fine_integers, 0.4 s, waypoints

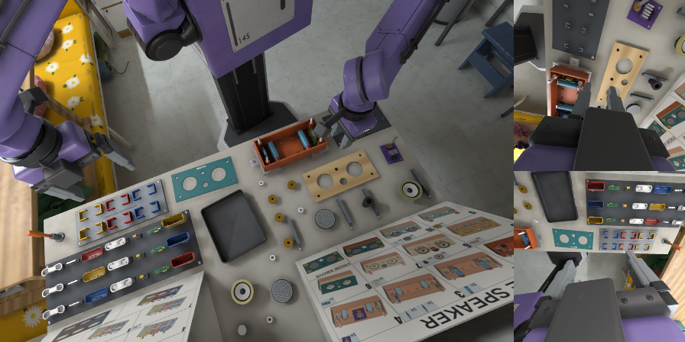R 335 -483 286, 0 0 -100, 0 -100 0, 94. L 470 -2 114, -1 0 -100, 99 -13 0, 32. Base. Camera 643 -291 685, -36 11 -93, 54 83 -11
33458,-48278,28593,-31407,-3,-6,9400,47020,-202,11361,23611,20723,-110,3161,0,0,0

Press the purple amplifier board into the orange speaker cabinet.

33454,-48253,28610,-31417,-3,-6,9400,53048,8723,11061,11948,29052,-85,3161,0,-1,12
